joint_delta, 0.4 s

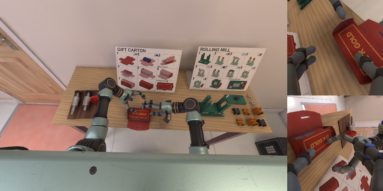R joints -8 -3 103 57 -85 -80, 403 -19 907, 13 87 -48, 11 47 87, 81, tips 0 -50 145, 12 48 147, -12 48 147. L joints 11 -6 82 37 -96 -37, 464 37 859, -7 -68 -73, -76 51 -40, 80, tips 0 49 145, 12 -47 146, -12 -48 147. Torso joints 797. Base. Camera 118 1 1543, 51 1 -86, 2 -100 0

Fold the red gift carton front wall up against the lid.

R412467556478513621499t500501500i500500500m500500500 L494502495504514485505t500504500i500500500m500500500 B500500500
